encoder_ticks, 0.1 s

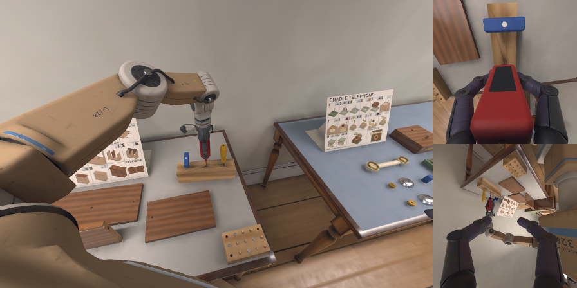R joints 75 69 -61 97 -71 46 -49, 371 -263 394, 0 85 -53, -100 0 0, 46, tips 0 -32 145, 0 31 146. L joints 92 16 -126 43 -64 26 -24, 516 320 178, 1 0 -100, 83 55 0, 34, tips 0 24 145, 0 -27 146. Torso joints 618. Base. Head 28 44. Camera 90 37 712, 63 34 -70, 47 -88 0
2898,2832,1352,3154,1243,2568,1493,46,0,-32,145,0,31,146,3090,2231,615,2538,1316,2342,1779,34,0,24,145,0,-27,146,618,0,0,2048,2366,2548

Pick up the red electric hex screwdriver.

2898,2832,1352,3154,1243,2568,1493,46,0,-32,145,0,31,146,3150,2253,635,2587,1253,2356,1786,20,0,-16,123,0,29,108,618,0,0,2048,2366,2548
